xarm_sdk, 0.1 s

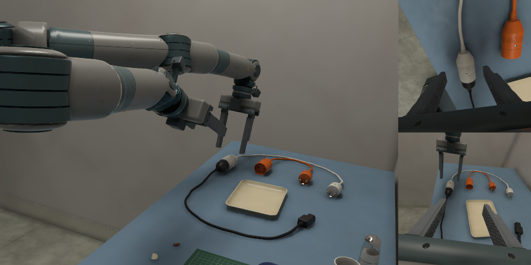R 541 440 1026, 17 85 -50, 98 -19 0, 76. L 523 760 871, -5 -25 -97, 98 -20 0, 76. Camera 857 -525 1330, -31 90 -30, 93 35 7
right.set_servo_cartesian([540.8, 439.9, 1026.4, -180.0, -60.2, 78.7])
right.set_gripper_position(507)
left.set_servo_cartesian([523.0, 760.1, 871.1, -179.9, 15.0, 78.7])
left.set_gripper_position(507)

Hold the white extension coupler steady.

right.set_servo_cartesian([540.9, 439.8, 1026.3, -180.0, -60.2, 78.7])
left.set_servo_cartesian([524.0, 756.2, 857.9, -179.9, 15.0, 78.7])
left.set_gripper_position(381)
